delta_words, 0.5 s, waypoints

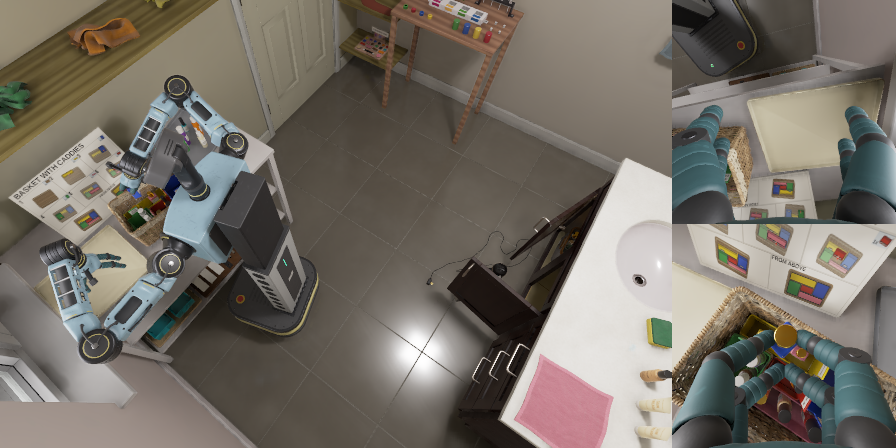R -855 1219 791, -51 85 13, 23 -1 97, 15, tips 19 -14 131, 19 17 131, -19 6 128, -19 -5 128. L -845 1188 411, -3 100 4, -76 0 -66, 112, tips 19 66 131, 19 -66 131, -19 -66 131, -19 66 131. Base. Camera 2210, -3 90 44, 100 3 0

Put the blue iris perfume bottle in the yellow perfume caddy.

R right 1 down 47 near 1 tipnear 1 ccw 3 close 14t500513495i500479490m500491496r500509495 L away 1 tipaway 0i500500500m500500500r500500500 B500500500
